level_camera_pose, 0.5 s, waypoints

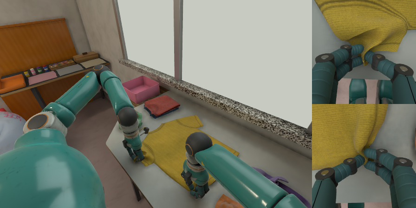R 89 580 297, -1 100 1, 63 1 -77, 0, tips 0 -7 142, 12 8 144, -12 7 144. L -131 582 444, 0 100 0, 64 0 -77, 0, tips 0 8 142, 12 -8 144, -12 -8 144. Base. Camera 598, -4 56 83, 100 8 0
R522645324499600501563501423000t500500500i500500500m500500500 L467645361500600500564500423000t500500500i500500500m500500500 B500500500

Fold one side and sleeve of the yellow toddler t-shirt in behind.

R522644324t500517491i500485493m500486494 L467643361500600500564500423000t500482491i500515494m500514495
